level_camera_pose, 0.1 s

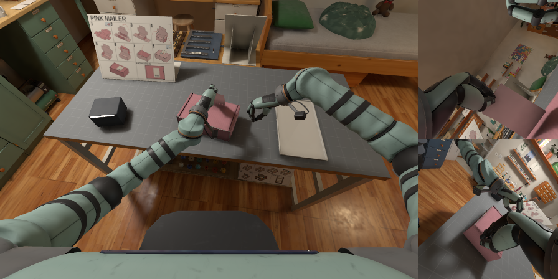R 163 469 392, -7 100 2, -96 -7 26, 0, tips 12 35 104, 18 42 105, 3 43 105. L 15 446 496, 19 51 84, -32 84 -44, 0, tips 13 -40 102, 18 -46 105, 3 -45 106. Base. Head 0 55. Camera 625, 0 84 54, 100 0 0
R541617348493600502404493526000t500500500i500500500m500500500 L504612374519551584468584456000t500500500i500500500m500500500 B500500500 E500500

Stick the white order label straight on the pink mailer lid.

Rt500502499i500498499 L503614372518549585470585457000t500480489i498525486m501512493
